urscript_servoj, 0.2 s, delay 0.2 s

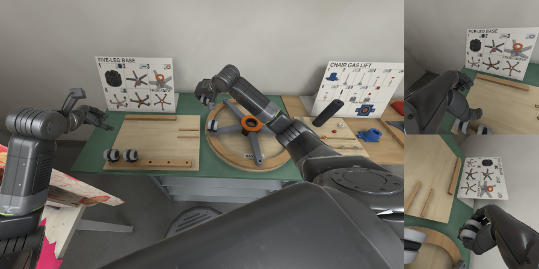R joints 44 37 -36 97 40 -71 -18, 574 -233 178, 29 -30 -91, 71 70 0, 39, tips 15 20 124, 20 74 125, 4 74 125, -12 73 121, -28 70 109. L joints 34 32 -21 112 32 -85 60, 529 196 228, 16 -43 -89, -94 -34 0, 60, tips 15 -9 124, 21 -85 126, 4 -84 125, -12 -85 122, -28 -87 109. Torso joints 347. Base. Head -20 54. Camera 66 -25 649, 55 -20 -81, -34 -94 0
servoj([0.7615, 0.6432, -0.6251, 1.6980, 0.6905, -1.2313, -0.3087]) # right
rq_move(150) # right
set_thumb([0.015, 0.020, 0.124]) # right
set_index([0.020, 0.074, 0.125]) # right
set_middle([0.004, 0.074, 0.125]) # right
set_ring([-0.012, 0.073, 0.121]) # right
set_little([-0.028, 0.070, 0.109]) # right
servoj([0.5959, 0.5642, -0.3604, 1.9561, 0.5579, -1.4828, 1.0540]) # left
rq_move(95) # left
set_thumb([0.015, -0.009, 0.124]) # left
set_index([0.021, -0.085, 0.126]) # left
set_middle([0.004, -0.084, 0.125]) # left
set_ring([-0.012, -0.085, 0.122]) # left
set_little([-0.028, -0.087, 0.109]) # left
set_torso([0.347])
set_base([0.000, 0.000, 0.0000])
set_head([-0.3498, 0.9383])

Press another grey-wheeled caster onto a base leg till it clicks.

servoj([0.7975, 0.6857, -0.5717, 1.4350, 0.7479, -1.1056, -0.4320]) # right
rq_move(190) # right
set_thumb([0.016, 0.064, 0.106]) # right
set_index([0.020, 0.048, 0.117]) # right
set_middle([0.005, 0.060, 0.121]) # right
set_ring([-0.012, 0.066, 0.120]) # right
set_thumb([0.016, -0.010, 0.124]) # left
set_middle([0.004, -0.084, 0.126]) # left
set_base([0.000, 0.000, 0.0004])
